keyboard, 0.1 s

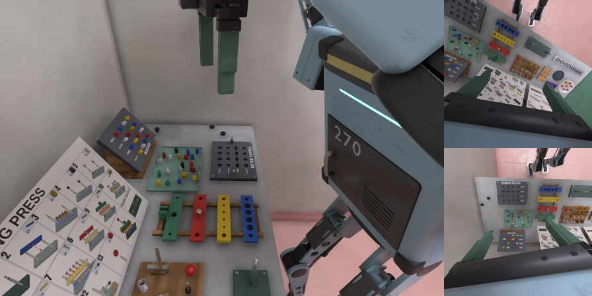R 20 93 746, 0 100 0, 25 0 -97, 110. L -7 109 348, 0 100 0, 25 0 -97, 110. Base. Camera 632, 1 58 81, 100 -2 0

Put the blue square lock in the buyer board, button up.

R> a2 f2 w3
